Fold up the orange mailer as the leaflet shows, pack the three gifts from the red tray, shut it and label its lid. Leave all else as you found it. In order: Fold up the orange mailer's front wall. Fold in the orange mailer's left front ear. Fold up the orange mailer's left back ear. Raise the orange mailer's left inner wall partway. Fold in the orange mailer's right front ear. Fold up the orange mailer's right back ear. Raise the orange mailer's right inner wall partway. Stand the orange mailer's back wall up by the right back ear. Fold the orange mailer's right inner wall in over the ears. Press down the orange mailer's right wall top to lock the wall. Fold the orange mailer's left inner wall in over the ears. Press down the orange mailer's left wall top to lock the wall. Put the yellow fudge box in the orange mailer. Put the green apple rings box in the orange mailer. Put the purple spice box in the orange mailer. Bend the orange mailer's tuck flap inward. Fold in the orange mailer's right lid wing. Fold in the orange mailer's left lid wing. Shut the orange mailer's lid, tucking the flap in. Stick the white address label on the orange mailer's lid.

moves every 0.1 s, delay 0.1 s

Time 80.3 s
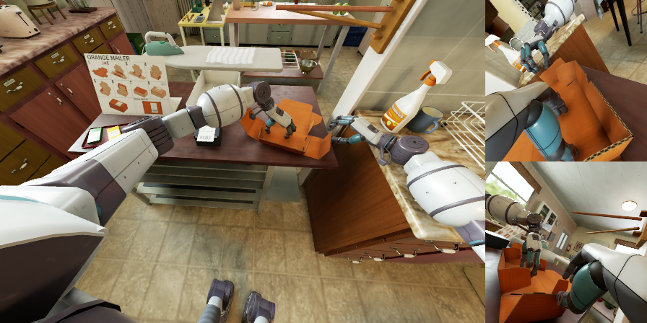C555 R608633379451573548464433565031t524535653i530586655m506587654e649601229 L549652398507598516404502529075t520492653i529398654m506395654e430596337 E518555

R486505508500497501500t500495501
R487506507499497499500t500495501
R488509502498496497500t500495500
R491513496496495495500t499497500
R496515494496494492500
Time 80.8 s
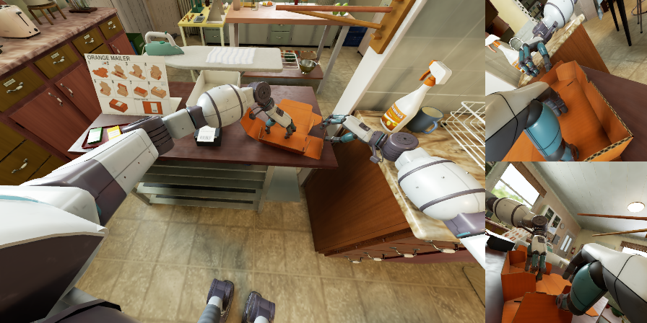C555 R601633381449573545460433563037t523530654i530586655m506587654e647602233 L549652398507598516404502529075t520492653i529398654m506395654e430596337 E518555

R500514495496493488500
R504514496496491486500t500499500
R507512498496490485500e507479513
R507511500497492488500
Rt500501500
